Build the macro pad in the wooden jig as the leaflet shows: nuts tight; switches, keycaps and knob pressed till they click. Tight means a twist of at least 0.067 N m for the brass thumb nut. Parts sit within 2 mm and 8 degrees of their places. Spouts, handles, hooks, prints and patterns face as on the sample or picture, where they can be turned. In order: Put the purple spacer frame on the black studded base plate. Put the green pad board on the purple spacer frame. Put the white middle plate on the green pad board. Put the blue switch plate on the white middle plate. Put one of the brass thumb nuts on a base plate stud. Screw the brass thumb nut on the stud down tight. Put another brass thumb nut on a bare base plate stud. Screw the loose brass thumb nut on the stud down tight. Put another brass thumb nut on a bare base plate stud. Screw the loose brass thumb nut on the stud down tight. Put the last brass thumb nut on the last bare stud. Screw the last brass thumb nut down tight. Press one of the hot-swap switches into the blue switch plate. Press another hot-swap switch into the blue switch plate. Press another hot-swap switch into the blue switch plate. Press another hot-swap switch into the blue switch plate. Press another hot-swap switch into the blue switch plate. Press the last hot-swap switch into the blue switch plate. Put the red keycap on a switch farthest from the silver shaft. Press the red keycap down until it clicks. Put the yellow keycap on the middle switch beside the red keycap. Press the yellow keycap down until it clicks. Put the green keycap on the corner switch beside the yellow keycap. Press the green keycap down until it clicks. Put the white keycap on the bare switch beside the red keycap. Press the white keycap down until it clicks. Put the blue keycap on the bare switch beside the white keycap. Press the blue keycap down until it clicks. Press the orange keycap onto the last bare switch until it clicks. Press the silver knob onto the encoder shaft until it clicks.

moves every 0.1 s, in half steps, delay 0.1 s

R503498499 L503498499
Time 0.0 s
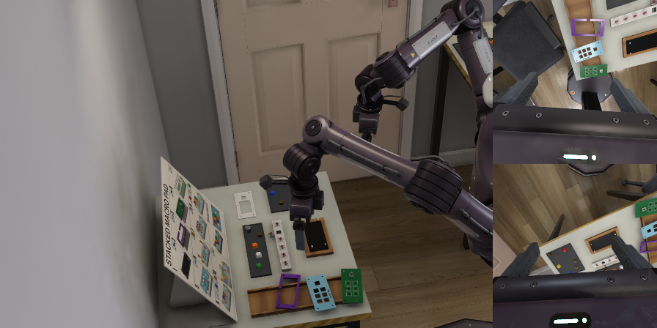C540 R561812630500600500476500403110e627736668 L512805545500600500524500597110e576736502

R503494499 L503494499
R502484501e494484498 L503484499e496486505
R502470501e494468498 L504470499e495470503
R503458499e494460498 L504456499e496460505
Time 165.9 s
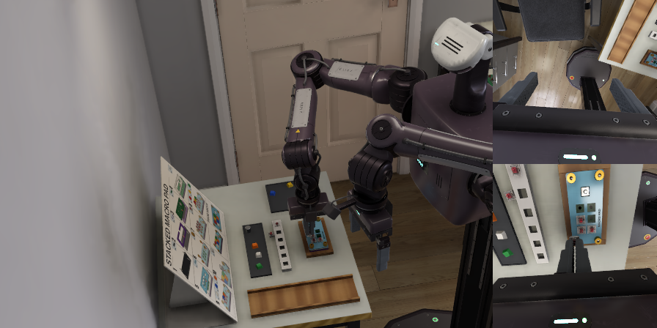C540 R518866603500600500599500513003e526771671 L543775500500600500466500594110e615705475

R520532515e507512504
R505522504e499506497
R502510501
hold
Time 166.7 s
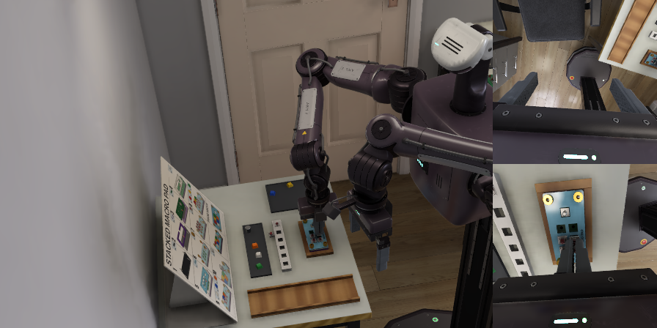C540 R523873607500600500599500513003e529773674 L543775500500600500466500594110e615705475

hold
R503498499
R503498497
hold
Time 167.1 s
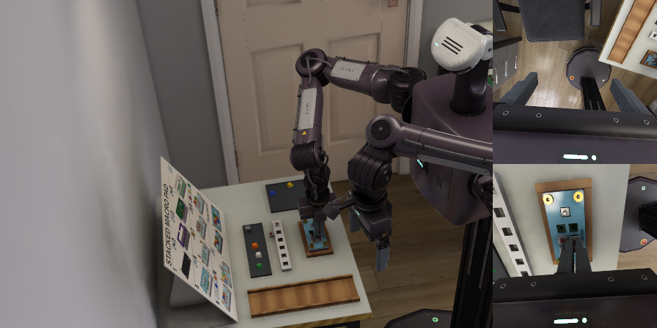C540 R523873607500600500599500513003e529773674 L543775500500600500466500594110e615705475

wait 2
R500500500
R500502500
R502504501
R502506501
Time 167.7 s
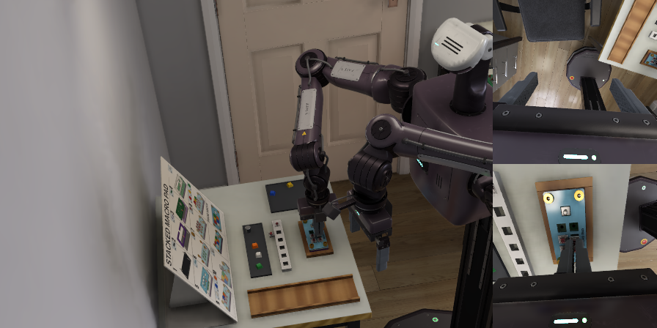C540 R523873607500600500599500513003e528773674 L543775500500600500466500594110e615705475

R502508501
R502508501
hold
R503500499
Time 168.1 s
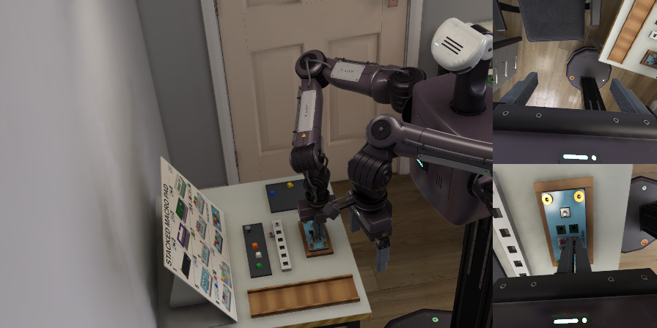C540 R523875607500600500599500513003e528774673 L543775500500600500466500594110e615705475

hold
hold
R503502499
R503506499
R503508499
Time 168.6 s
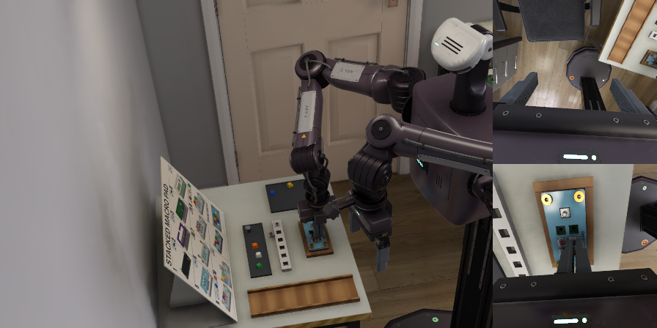C540 R523876607500600500599500513003e528774673 L543775500500600500466500594110e615705475

R503510499
R503512499
R503516499
hold
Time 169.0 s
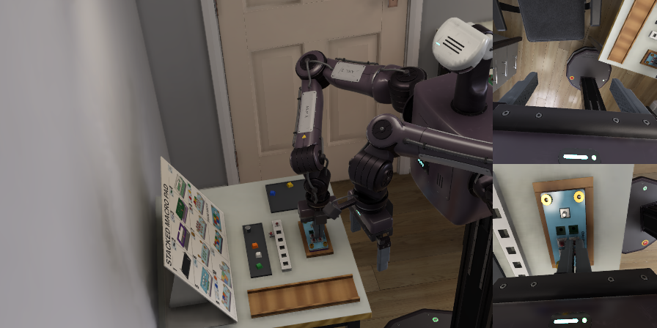C540 R523876607500600500599500513003e528774673 L543775500500600500466500594110e615705475

hold
R503508499
R503500499498500499510
R503498499498500499507
hold
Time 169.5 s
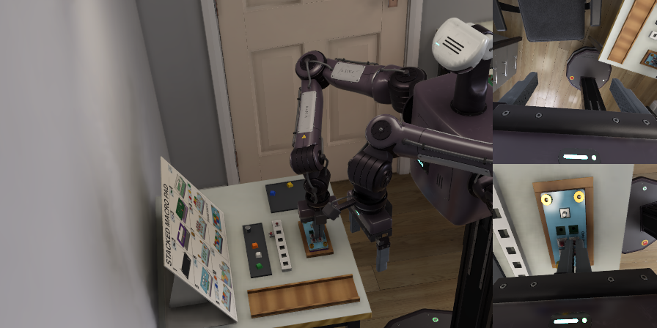C540 R523876607500600500599500513003e528774673 L543776500500600500466500594110e615705475

hold
hold
R502498501
hold
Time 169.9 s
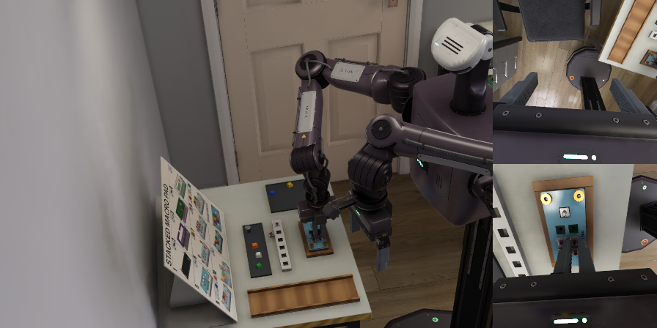C540 R523876607500600500599500513009e528774673 L543775500500600500466500594110e615705475

hold
R500484500
R495468503500500500511
R474458515
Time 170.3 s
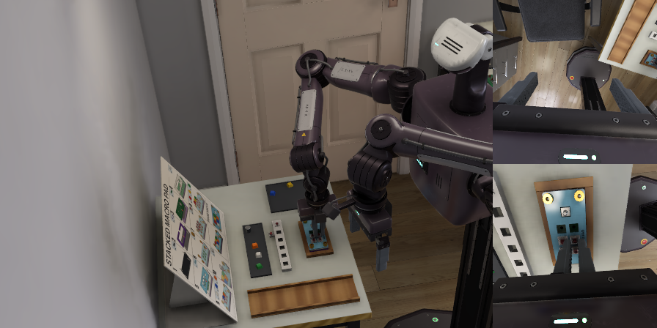C540 R522873607500600500599500513009e528773674 L543775500500600500466500594110e615705475

R450460530
R425476543
R408492551
R408504553
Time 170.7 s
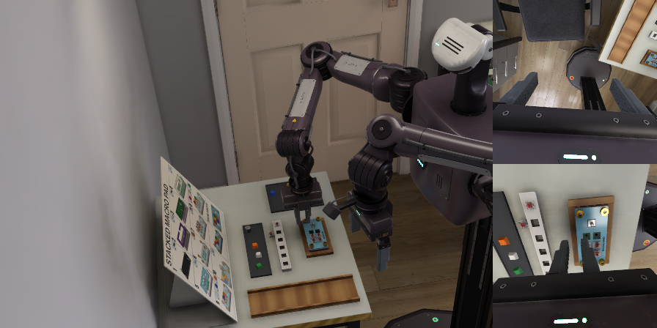C540 R509867615500600500599500513020e532770678 L543775500500600500466500594110e615705475

R416512547e494496494
R442526532501500503500e486500485
R469536518
R489532507
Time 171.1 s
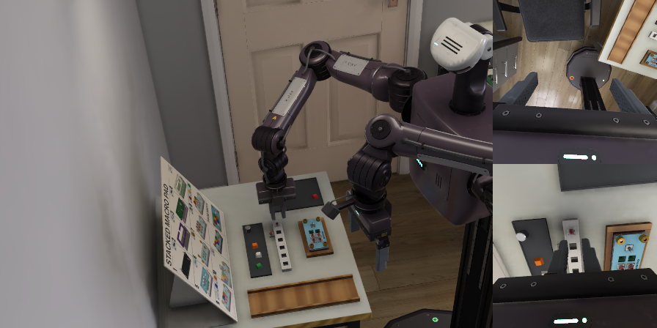C540 R493871623500600500599500513020e531769678 L543776500500600500466500594110e615705475

R499520502
R503510499
hold
hold
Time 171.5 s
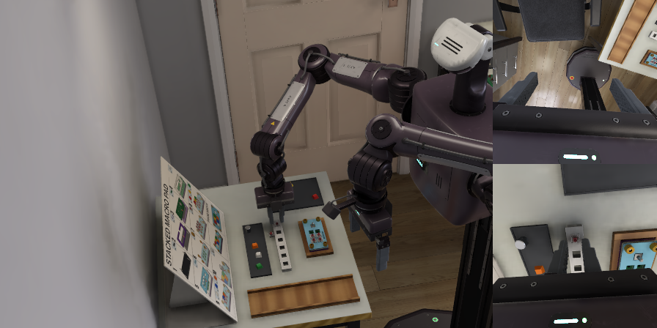C540 R492876624500600500599500513020e530771677 L543775500500600500466500594110e615705475

hold
R503500499
R503504499
R504508499
R502510501
R502508501
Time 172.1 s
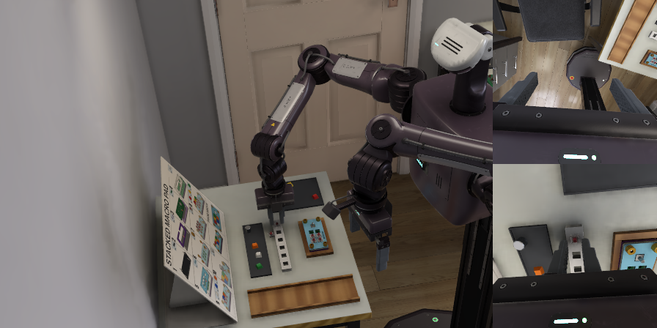C540 R492877624500600500599500513020e530771676 L543775500500600500466500594110e615705475

R503506499
hold
hold
R502498501500500500480
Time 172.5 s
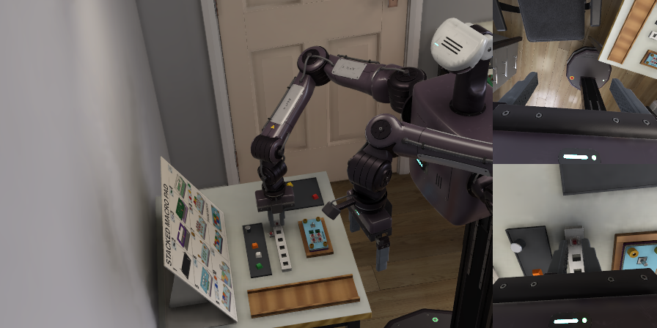C540 R492878624500600500599500513020e530772676 L543775500500600500466500594110e615705475

hold
hold
hold
hold
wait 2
